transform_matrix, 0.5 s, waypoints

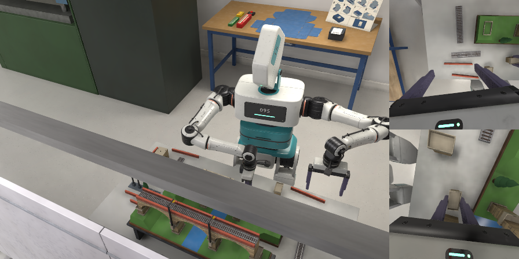R 363 -25 48, 0 0 -100, 100 1 0, 36. L 420 320 222, 0 0 -100, 0 -100 0, 128. Base. Camera 1511 195 1444, -70 -30 -64, -33 94 -8
right matrix: -0.010 1.000 -0.001 0.363 1.000 0.010 -0.004 -0.025 -0.004 -0.001 -1.000 0.048; gripper: 0.036
left matrix: 1.000 0.001 0.000 0.420 0.001 -1.000 0.000 0.320 0.000 0.000 -1.000 0.222; gripper: 0.128
base: 0.000 0.000 0.000

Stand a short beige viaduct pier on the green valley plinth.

right matrix: 0.152 0.988 0.001 0.364 0.988 -0.152 -0.001 -0.061 -0.001 0.001 -1.000 0.141; gripper: 0.030
left matrix: 1.000 0.001 0.000 0.420 0.001 -1.000 -0.001 0.320 0.000 0.001 -1.000 0.222
